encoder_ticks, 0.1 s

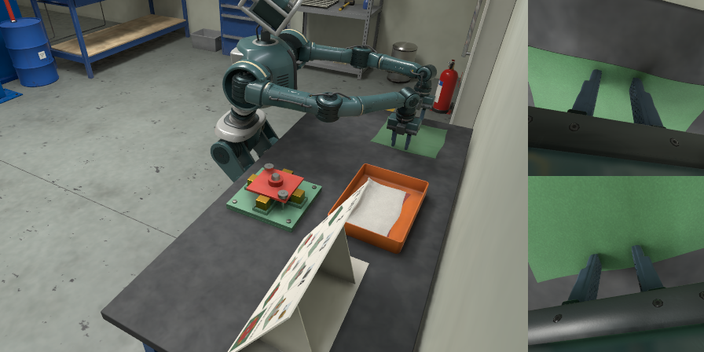R joints 85 1 -84 43 -93 84 -41, 602 -4 15, 3 13 -99, 99 -13 1, 40. L joints 84 22 -80 44 -92 90 -76, 627 213 15, -1 -13 -99, 99 -12 0, 37. Torso joints 319. Base. Camera 667 -1423 819, -34 74 -58, 91 41 -1
3017,2060,1096,2537,986,3009,1579,40,3004,2300,1139,2544,997,3067,1183,37,319,0,0,2048

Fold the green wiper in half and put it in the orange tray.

3013,2059,1095,2535,985,3006,1577,30,3000,2295,1140,2532,1000,3064,1176,27,318,0,0,2048
